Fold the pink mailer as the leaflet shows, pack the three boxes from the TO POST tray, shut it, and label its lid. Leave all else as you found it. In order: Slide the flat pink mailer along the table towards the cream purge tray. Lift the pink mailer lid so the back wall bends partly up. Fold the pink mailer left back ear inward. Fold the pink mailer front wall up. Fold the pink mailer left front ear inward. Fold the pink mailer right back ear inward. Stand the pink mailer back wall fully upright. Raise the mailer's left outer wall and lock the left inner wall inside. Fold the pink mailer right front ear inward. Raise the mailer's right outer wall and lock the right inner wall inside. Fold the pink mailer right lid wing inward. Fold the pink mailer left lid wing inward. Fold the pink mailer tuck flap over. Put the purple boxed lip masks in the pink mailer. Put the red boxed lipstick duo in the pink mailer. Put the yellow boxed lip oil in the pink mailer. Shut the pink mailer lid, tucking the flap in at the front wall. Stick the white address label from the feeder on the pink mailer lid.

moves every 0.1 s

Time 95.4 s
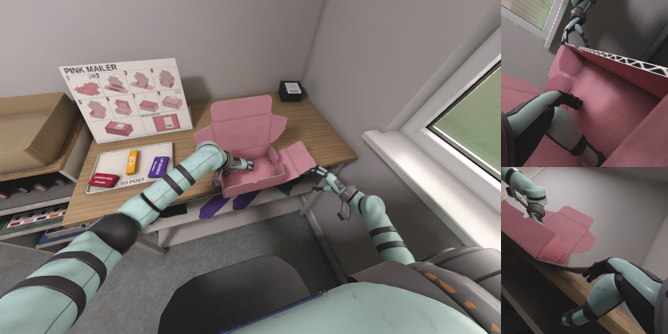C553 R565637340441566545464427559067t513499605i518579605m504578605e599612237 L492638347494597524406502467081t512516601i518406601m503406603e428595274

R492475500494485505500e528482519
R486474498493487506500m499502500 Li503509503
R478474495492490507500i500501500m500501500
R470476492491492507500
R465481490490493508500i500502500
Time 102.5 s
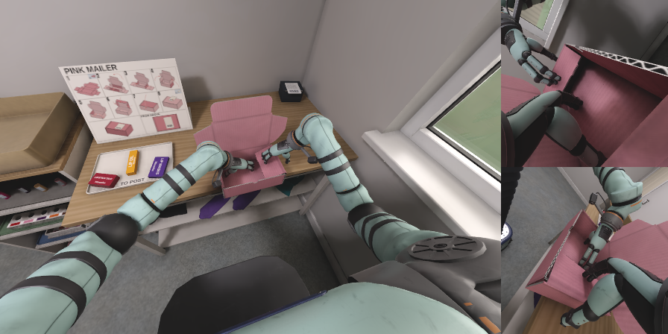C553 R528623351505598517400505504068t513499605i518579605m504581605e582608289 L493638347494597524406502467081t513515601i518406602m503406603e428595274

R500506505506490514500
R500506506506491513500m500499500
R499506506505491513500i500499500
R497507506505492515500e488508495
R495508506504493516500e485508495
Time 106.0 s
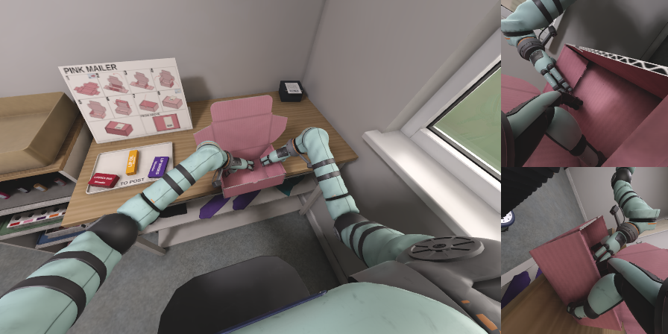C553 R524634356484592534404493473040t513515605i517568606m504567605e573614285 L493638347494597524406502467081t513515601i518406602m503406603e428595274

R501499500501500498500t500505499i500493499m500497499
Rt500505499i500493499m500496499
R502499501500500499500t500506499i500493499
R502498501500500499500t500507499i500493499m500496500
Rt501508499i500493499
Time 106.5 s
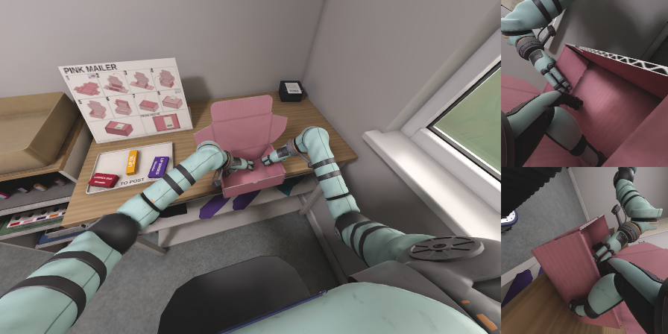C553 R525634357486593535404495473031t513519604i517563605m504562605e574613285 L493638347494597524406502467081t513515601i518406602m503406603e428595274

R502499500500500499500t501509499i500492500m500496500
Rt501510498i500492499m500496499
R501498501500500499500t501511498i500491499m500495500
R501498501501500498500t501512497i500491498m500495499
R501498500t501513497i500491498m500495499
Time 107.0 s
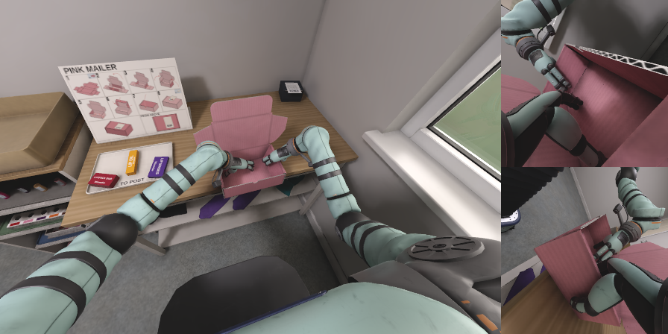C553 R526634357488593536404498473022t513523604i518558605m504557604e574613285 L493638346494597524406502467081t513515601i518406602m503406603e428595274

R502498500t501514496i500490498m500495499 Li502512503
R502498500500500499500t501515496i500489498
R502498500t501515495i499487497m500493498
R502498501500500499500t501516495i499486496
R503498501500501498500t501516494
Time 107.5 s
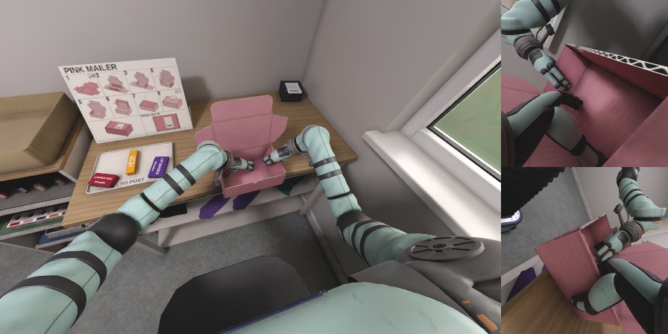C553 R526633357489593536404499473020t514525604i517559605m504558605e575613285 L493638346494597524406502467081t513515601i518406601m503406603e428595274

Rt501517494i500484495m500492497
Rt501518494m500491497
Ri500483495m500490497
Rt501519492i499482494 Li502513504
hold
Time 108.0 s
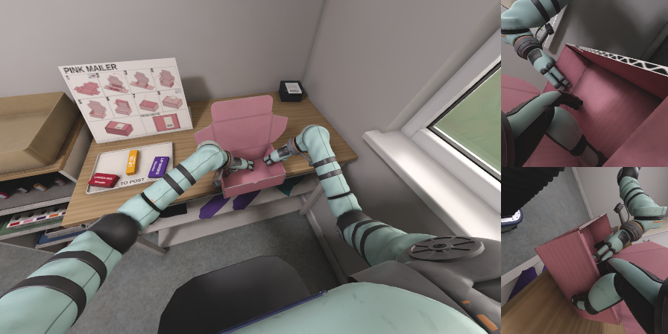C553 R527633357490593536404500473019t514526604i518558605m504558605e575613285 L493638347494597524406502467081t513515601i518406601m503406603e429595274

Rt501521491i499481493m500489496
Lt504491503
Rt501522491i500481494m500489496 Li502513505
Rt502523490i499481494m500489496
Rt502524490i499482494
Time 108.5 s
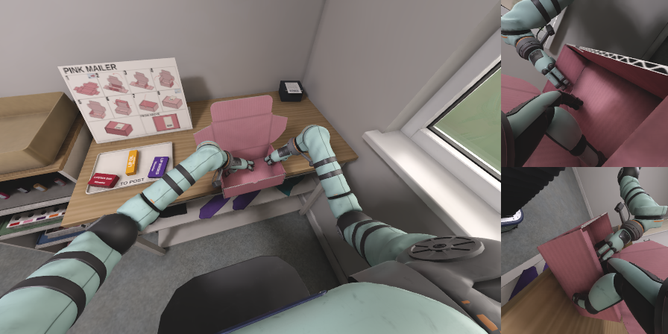C553 R527634357490593536404500473007t514530603i517549604m503550603e575613285 L493638346494597524406503467081t513516601i518407602m503406603e428595273

Rt502525488i499483493m501490496
Rt502525487i500486494
R498496499t502527486i499485493m500492497 Lt504490503i502511503
Ri499484493m500491497
R498495499t503529484i500483492m500490496
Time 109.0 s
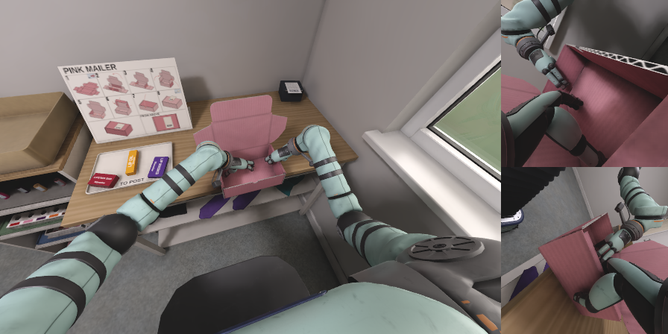C553 R527634357490593536404500473004t512531603i514547603m503548603e575613285 L493638346494597524406503467081t513516601i518407602m503406603e428595273

R498494499t504530484i503482492m501490496 Lt505489503i503511503
R498494500
R498494499 Li503511503
hold
Li502511503
Lt504490503i502510503
hold
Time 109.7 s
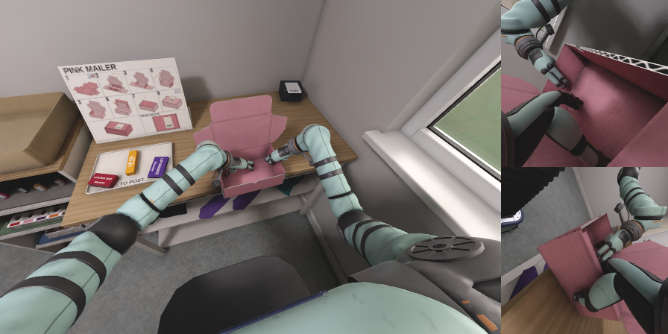C553 R527633357490593536404500473003t513531603i516547604m504548604e575612285 L493638346494597524406503467081t513515601i518407602m503406603e428595273

hold
R500497500499500506500t501524488i500487494m499492496
R502500500497500513500t500519492i501490496m499494497
R503502500496500515500t500515494i501493497m500495497
R503503500496500514500t500512496i501494498m501495498 Li502509503
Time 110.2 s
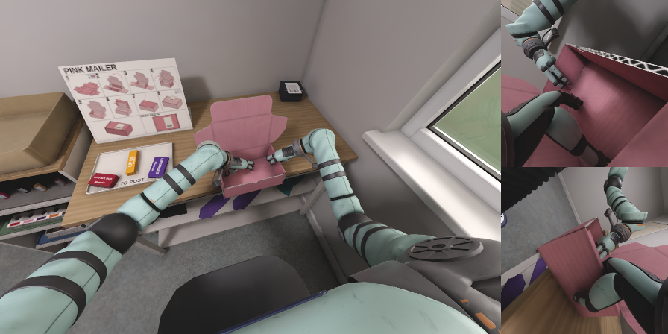C553 R527634357473591532405482474004t512531603i518548605m503549604e575613284 L493638347494597524406502467081t513514601i518407602m503406603e428595274

R502507500497500512500t500505498i500498499m501496498 Lt504491502
R501510500497500510500m500495498
R500511500498500504500i500497499
R498511500500500497500t503506499e493503498 Lt505493502i503510503
R497511500502499492500
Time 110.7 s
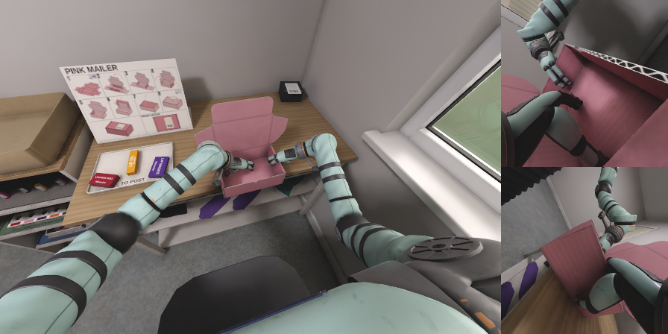C553 R527636358466589530407473474005t509530603i518548604m503549604e574614284 L492638347493597524406501467081t512513601i517406601m503406603e428595275

R497510500503499488500t504508499i499496499m500497500
R497510500504500485500 Lt505494502
R496509500504500485500
R497509500503500490500
R498506501t504507498m500498499 Lt505494502
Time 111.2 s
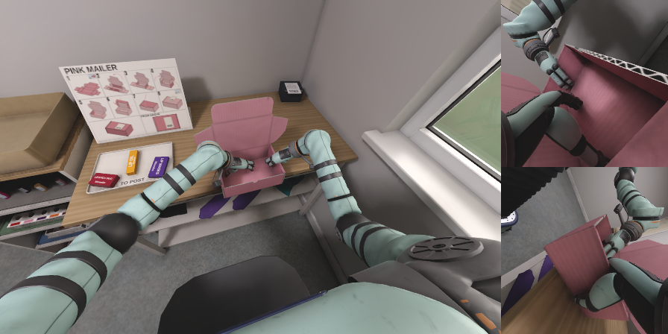C553 R527637357484593535404494473005t510530604i517547604m503548605e574614285 L493638347494597524406502467081t512514601i517407602m503406603e428595274

Ri500497499m500499499
hold
R499505501t503509497 L498508500t505495502i504509504
R499503501 L498505500
R498501500 L496501500
R492501499 L491501499
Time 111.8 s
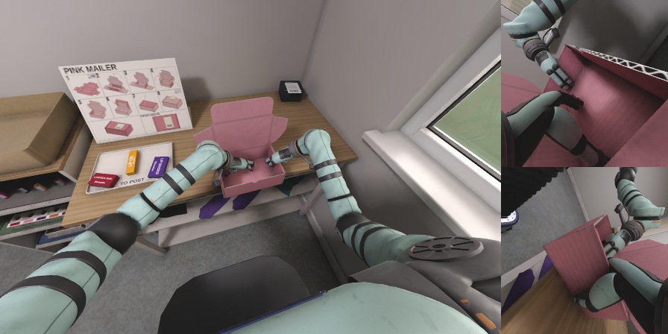C553 R527636357485593535404494473005t511530604i517547605m503549605e574613284 L492638347494597523406502467081t514513602i519408603m503406603e428595274

R484501498500501499500 L484501498t503496501i502508502
R477501497t501509497 L477502497t501497501i501507502
R473501496e482504500 L472502497500501501500t500498500
R472501496e480504499 L471502498i500505501
R473501497501501500500 L472502498t499499500i499505501
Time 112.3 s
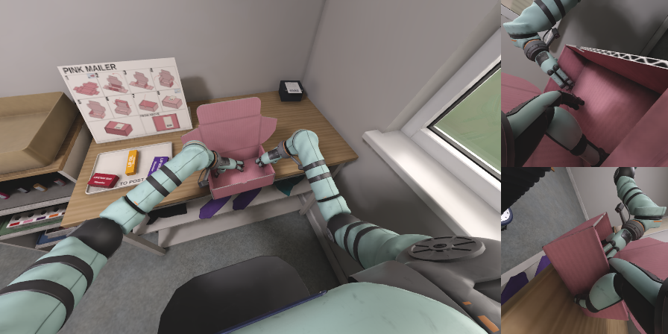C553 R516636356485593535404495474006t510530604i517547605m503549605e567615284 L481637345494597524405502468081t516512602i520409603m503406603e419595270

R477501497 L476502498500501500500t499500500
R482501497 L481502499i499504501
R489501498 L488502499t499501500i499503501
Lt499501499i499502500
Lt500502499i499501500
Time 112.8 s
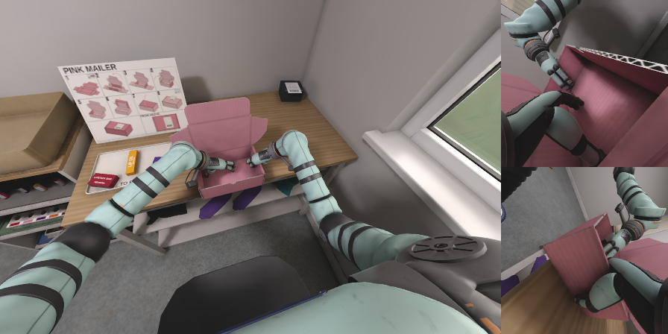C553 R508636355485592535403494475006t510530604i517547605m503549605e563615284 L473638345494597524405502469081t514513602i519409602m503406603e415595268

Lt500502499
Li499501501 B501500500
Lt499499500i499498499m501501500 B509500500
Lt499494502i499501500m501502501 B521500500
Rt501508498i500496499m500498500 Lt499490503i499503501m500504501 B530500500
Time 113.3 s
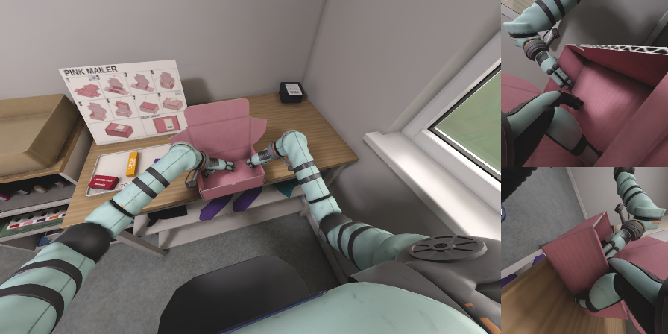C553 R508636356485592536403494475006t510530603i517548605m503550605e562615286 L473638346494597524405502469081t514513601i518408602m504407603e414596270

Rt501506499i500497499 B528500500
Rt501507498i500497499 B516500500
Rt502508497i500497499 Lt499493502
Rt502510497 Lt498496501i500501500m500499500
Ri500496499m500497499 Lt500499500i501500500m500498499
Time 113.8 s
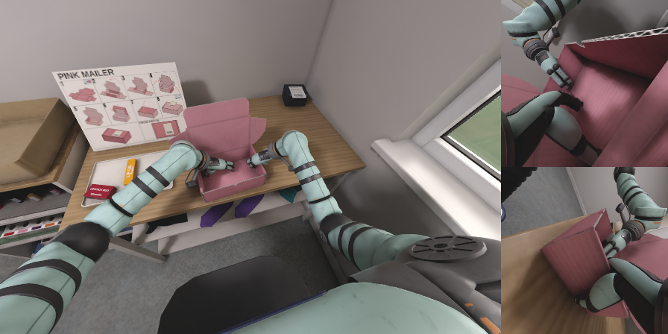C553 R508637354485592535403495475006t510530604i517547605m503549606e563615283 L473637345493597524405501468081t512510602i517409602m503410604e415595268

Rt502509498 Lt501501500i501499500
Rt501506498i500498499m500498499 Lt501502500m500498500
Rt502507498i500497499 Lt501502500i501499500
Rt502508497m501497499
Rt502510497i500496499 Lt500501499
hold
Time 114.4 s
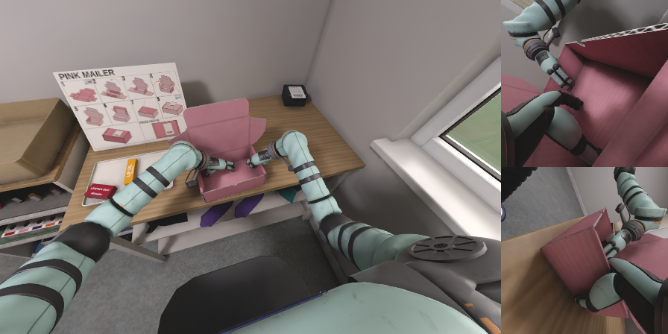C553 R508637355486592535403495475005t510530604i518547605m504549605e563615284 L473638345494597524405502468081t512512602i517408602m503407603e415595268

R500499500t501508498 L500499500t500502499
R500495501500497499500t500504499i500498499m500499499 Li500499500
R500491502500493498500t500499500i500501500m499500500 L500499499
R500491501500494499500m500501500 Lm500499500
Rt500499500i500502500m500502500
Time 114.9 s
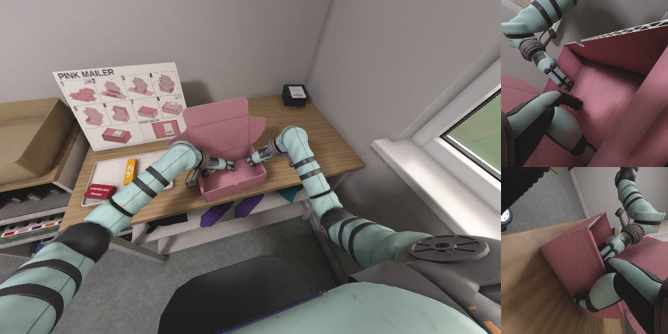C553 R508634355485593534405496468008t510528604i518548605m503550606e564613287 L473638345494597524405502468081t512514601i517407602m503406603e415595267

Rt500498500i500502500m500503500
Rt500496500i500504500m500505500
Rt501490500i500510500m500510500
Rt502491500i500510500
hold
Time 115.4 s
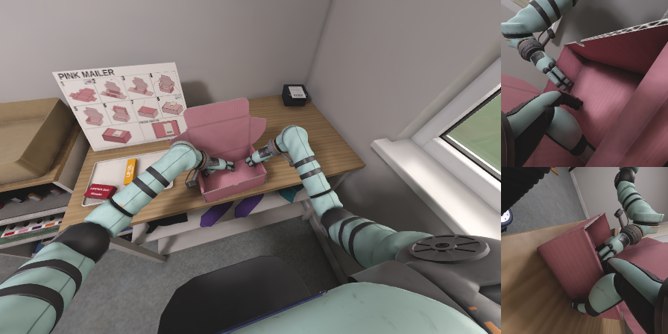C553 R508634355484593534405496468025t511520604i518557605m504559606e564613287 L473638345494597524405502468081t512514601i517407602m503406603e415595268

hold
Rt501499500
hold
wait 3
R500498498 L499498498
hold
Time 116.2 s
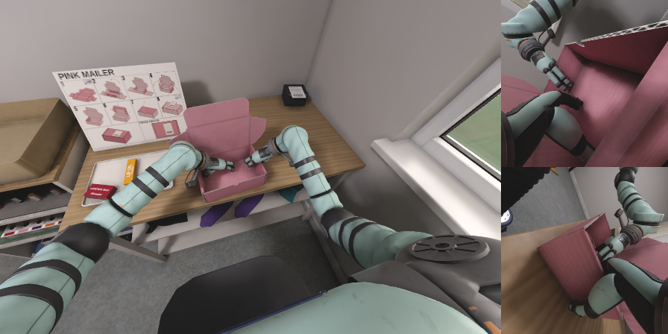C553 R508634355485593534405496468030t512518604i518560605m504561606e564613287 L473637344494597524405502469081t512514601i517407602m503406603e415595267

R500498498 L499499498t500501500
hold
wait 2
R499488499t500496500i500505500m500504499 L500495499i501500499
R499478499t500492500i500509500m500508499 L502493498500499500500
R500473499m500507500 L510498495500495500500
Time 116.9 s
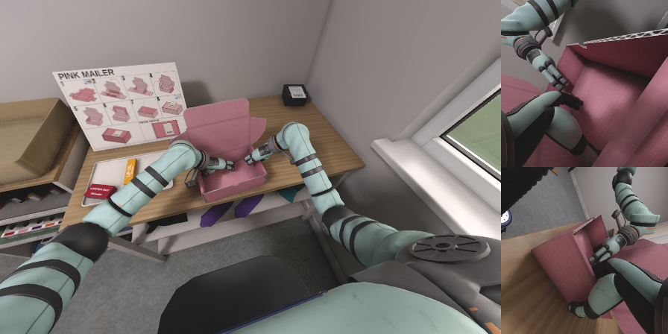C553 R508629355485593534405496468037t512515604i518565605m504565605e565612288 L474636344494597524405502468081t512515601i518407602m503406603e414595267

R500471499500499500500 L518503493500493501500i500499500
R500471499e502491513 L514505494500495500500
R501473499499501500500e501492511 L505506497
R503481501496506502500 L500508499
R505492502491512504500 L500510499t501500500m502499499
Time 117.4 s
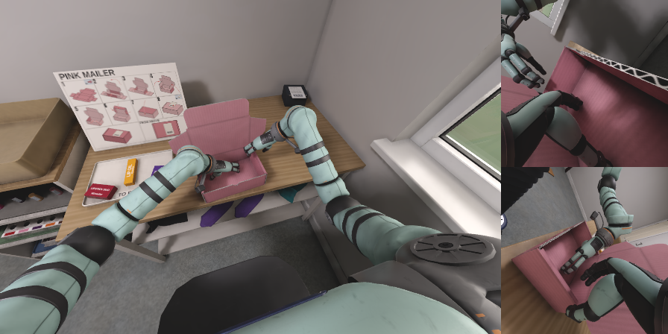C553 R509616355485593532404494471046t512510604i518569605m504569605e568608295 L479638343493597524408503461081t511516601i517406602m502407603e417597267

R507496503489514505500 L500510499t502499500
R508496505489514505500 L499510500t504498500
R508497505489515504500
R508497504490515504500 Lt505497501i503501501
R508496503490514505500 Lt506497502m502500501
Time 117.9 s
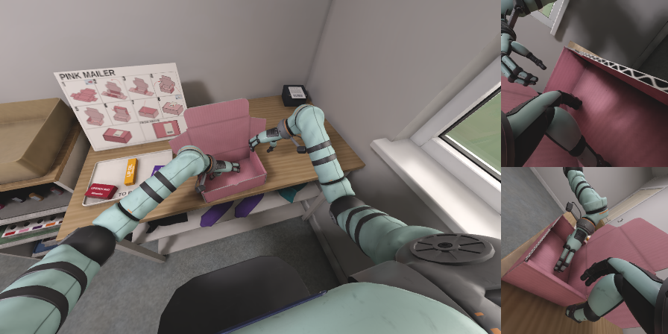C553 R513614357484597517401483502046t512510604i518569605m504569605e571608294 L479638343493597524408503461081t510517600i516405601m503405602e417597268

R508495503489514505500e501501498 Li503502501
R507495504489514505500 Lt506496502
R507496504490514505500 Lt507496502
R508496503490514504500 Lt507495502i503502501
R508496503489515504500
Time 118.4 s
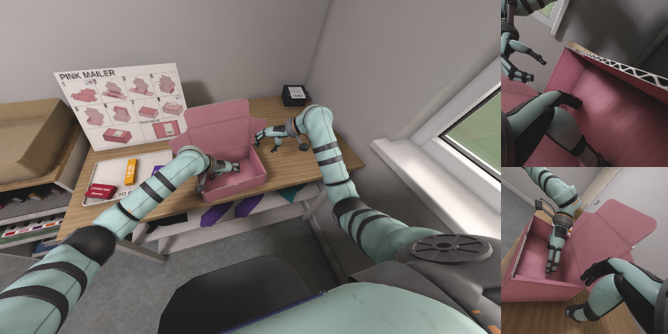C553 R517612358477597502408478532046t512510604i518569605m504569605e573608293 L479638343493597524408503461081t511517600i517406601m504406602e417597268

R508497503489515505500 L499510499t507494502
R508497503490514505500 Lt508494502
R508496503490514504500 Li503503501m501500501
R508496503489514504500e502502497 Lt508493502
R509497503489514505500
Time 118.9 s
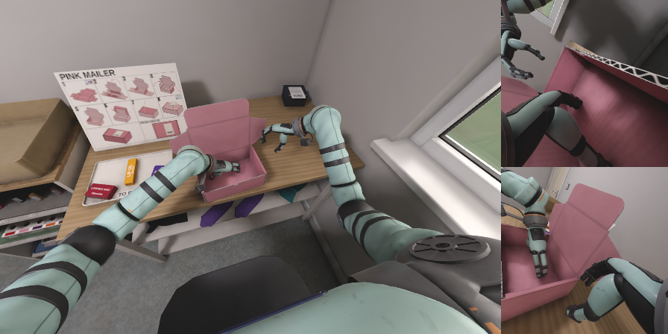C553 R521611360468594489423480561046t512510604i518569605m504569605e575609292 L479638343493597524408503461081t511517600i518405601m504405602e417597268

R508497503490514505500 Lt509493503m500500502
R508496503490515504500 Lt509493503i503504502
R509496503489515504500
R509497503489514505500 Lt509492503m500500501
R508497504490514505500 Lt510491503i503504501
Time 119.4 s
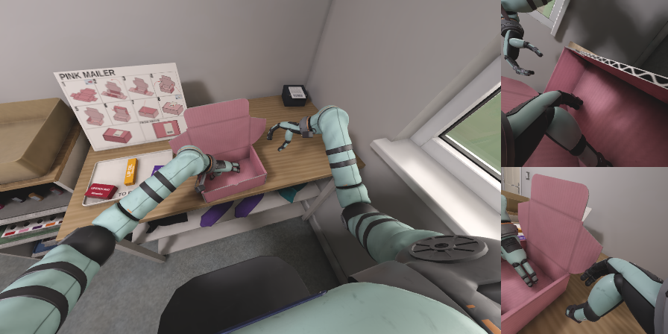C553 R525609361455587481445489583046t512510604i518569605m504569605e578609290 L479638343493597524408503462081t511517600i518406602m504406603e417597268

R507496506490514504500e499500500
R504496511490513504500 Li502504501
R495497524493510503500 Lt511490503
R487497538496506502500
R482498546 Lt511490503i502504502
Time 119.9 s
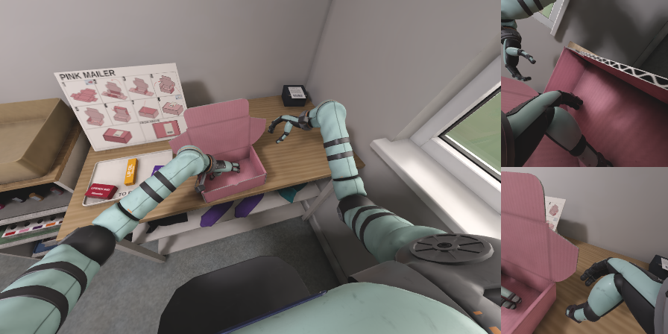C553 R524607372445581478464500593046t512510604i518569605m504569605e574605297 L479638344493597524408503462081t512516600i518406601m504406603e417597268

R479498545 Lt511490503
R470497529e471484523
R464497511 Li501504502
R479497495501500500500 L499511499499499501500
R500496485500500502500 Lm499500500
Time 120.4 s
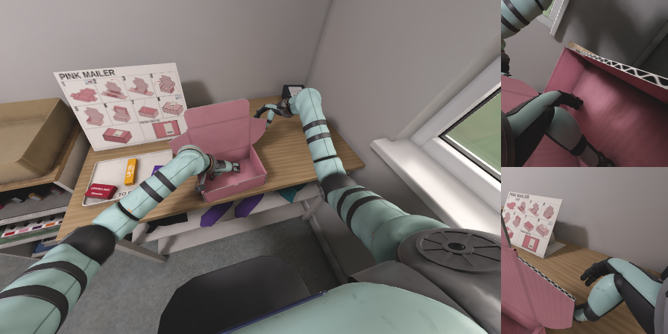C553 R511606383445581478464500593046t512510604i518569605m504569605e563599306 L479638343492597524408502461081t513516601i519406602m504405603e417597268

R508496481499500503500
R507495480499500504500t501499500 Lt509491503
R501496476498500505500 Li501505502
R495497474497501506500 Lm500501500
R494498478497506507500t501497501
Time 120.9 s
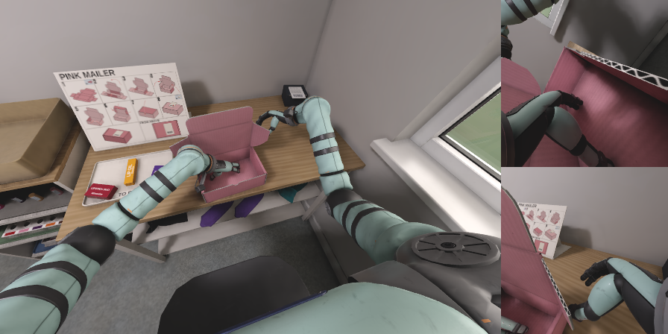C553 R512604371438575477465500594044t511512604i518569605m504569605e568606297 L479638343493597523408502462081t513516601i518406602m503406603e417597268

R494499485498511508500t502496501e493518478
R493500490498514508500t503495501e488518477 Lt509490503i501505501
R492500493498514508500t503494500
R489501498498510509500t504494500
R487501503498503510500 Lm501500500
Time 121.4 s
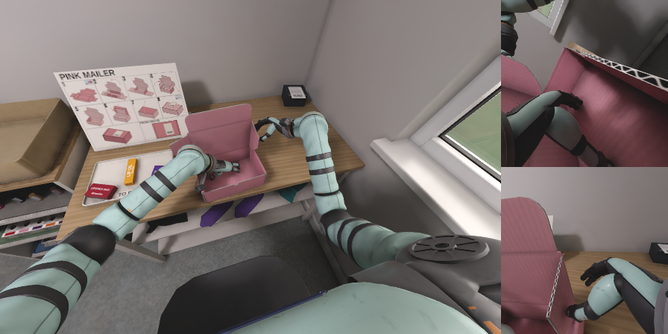C553 R507604366423563490487500599047t512509605i518569605m504569605e563614287 L479638343492597523408502462081t513516601i518406601m503406603e417597268

R487501505498494508500 Lt509490503
R488501505499488507500t503498500
R489501503499485505500
R489499501499485503500t502501500 Li501506503
R493499501499491502500 Lt508490503
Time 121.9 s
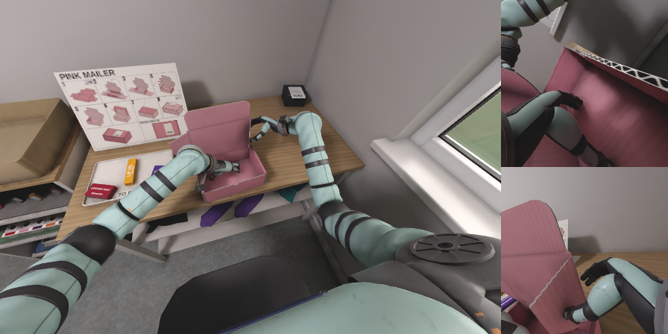C553 R501604367421554471466500594050t514506605i518569605m504569605e561610293 L479638343492597523408502461081t513516600i518406601m503406603e417597268

Rt501502500
Rt501502500
Rt501503500
Rt500503500i500497500m500497500
R499499498t499505500i500495500m500495500
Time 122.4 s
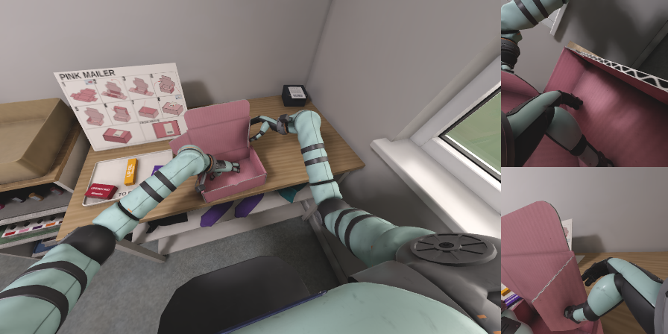C553 R500604367421553469464500593047t513508604i518568605m504567605e561610294 L479638343492597523408502461081t513516601i518406602m503406603e417597268

R499499496t499505500i500495500m500495500
R498500496t500505500i500495500m500495500 Li501507502
R498500496500502500500t500505500i500496500
R499500497498508499500t501504500
R500500498496514498500t501501500i500501500e493509486
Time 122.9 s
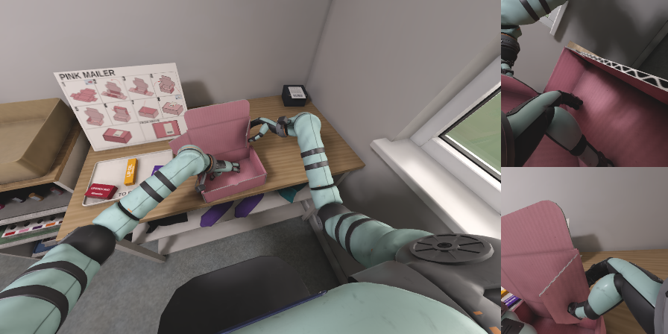C553 R500604365419553475472503596034t512515604i518562605m504562605e561612291 L479638343492597523408502461081t513516600i518406601m503406603e417597268

R499500499494517498500t502508499i499495499m500497499 Li501507503
R497501499492517497500t502518496i499488498m500493498e499505492
R495501500489515497500t503526492i499482495m500491497e505500500
R494501501487513498500t502515496i500491498m500493498e501498504
R494502501486512498500t502503500i500497500m500495500e494497505 Lm501501501
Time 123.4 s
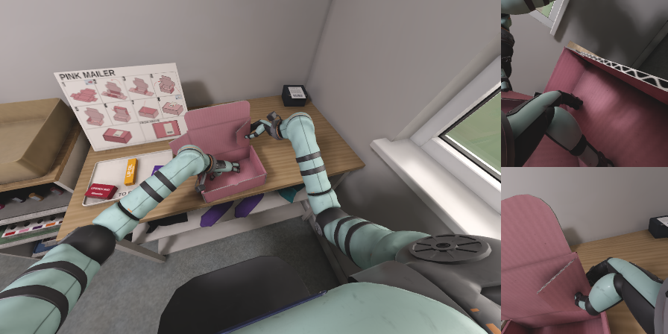C553 R498604365417554488500522598009t512531601i517550603m504556603e560614288 L479638343493597523408502461081t513516600i518406602m504406603e417597268

R495502500485512498500t501496503i500501502e490497505
R495501501486513498500t500494503i500502502e489498504
R495501501488515498500t501495502e495498505
R495501501490516498500t501496501i500502500m500497500e500496507
R495501501490515498500 Li501507502
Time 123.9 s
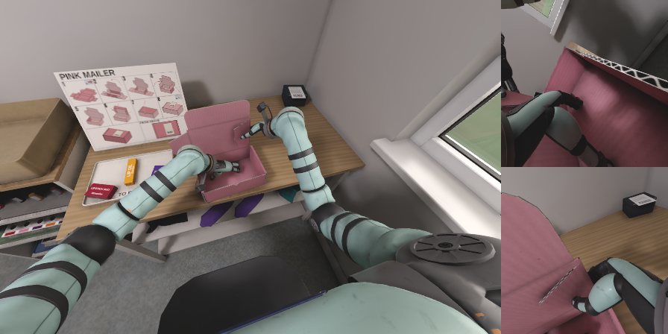C553 R496605366416555498526543586018t511524604i517553605m504556605e558612291 L479638343493597524408502461081t513516600i518406602m504406603e417597268

R496500501491513498500i500502500m500498500
R497500501492512497500t502498501e494495507
R497500501492511497500e500493510 Lt507490503
R497501501493510498500 Li501508503
R498501501496506499500i500501500m499497499
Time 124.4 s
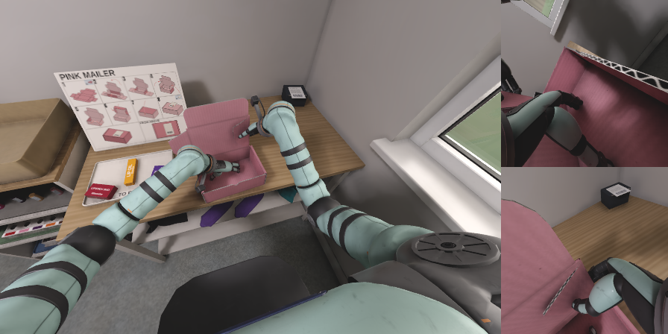C553 R495605367419558508544552573021t509522604i517554605m505558606e554610294 L479638343493597524408502461081t513516600i518406602m504406603e417597268

Rt504499500
R499501500503495501500
R499501499507488502500 Lm500501500
R501500498509485502500 Lm500501500
R502499498509485502500 Lt506490503i500508503m499500500
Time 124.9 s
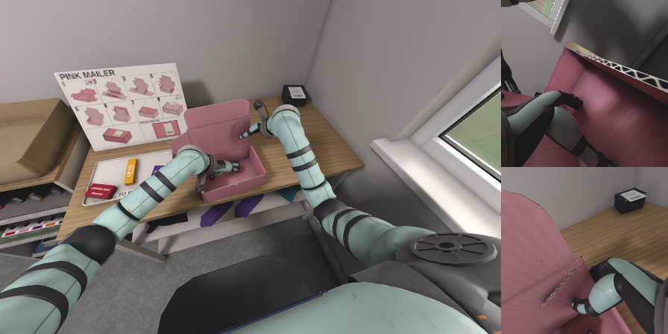C553 R496605366417556499529545585022t511522604i517555605m504557606e559610293 L479638343493597523408502461081t513516600i518406602m504406603e417597268

R504499499509485502500 Lm500500501
R504499500510485503500 Lm500500501
R505499500511486502500t501500500 Li501508503
R505498500512487501500 Lm501500500
R505497500513488502500
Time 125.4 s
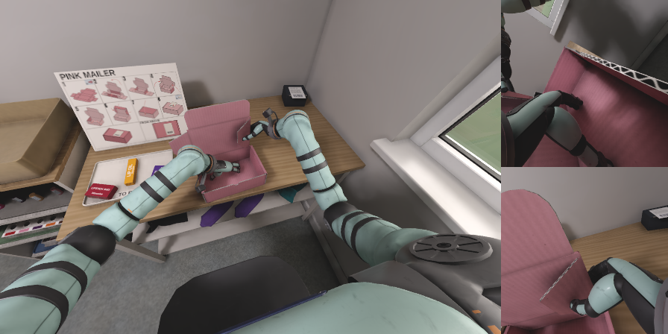C553 R498605365417554488503525597024t511520604i517555605m503557606e566611292 L479638343493597524408502461081t512516600i518406602m503406603e417597268

R506498500513489502500
R506498500513488502500
R505498501511487503500 Lt506490503
R504499502509485503500 Lm500501500
R503499502507485503500 Lt505490502
